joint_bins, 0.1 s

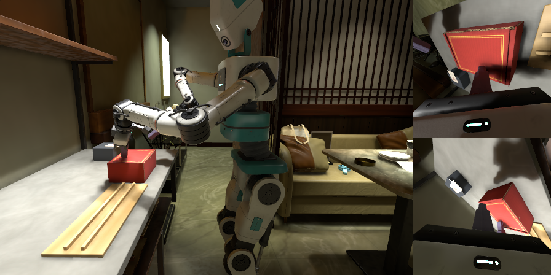R joints 101 28 -126 133 25 -81 84, 477 -103 146, 78 5 -63, -42 79 -45, 0. L joints 57 32 -59 84 80 -65 38, 568 57 100, 20 -58 -79, 8 81 -58, 0. Torso joints 388. Base. Camera 303 1023 373, -9 -97 -21, -100 9 1

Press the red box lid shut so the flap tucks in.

124 141 126 128 112 136 110 44 129 128 128 128 128 126 130 3 128 128 128 128
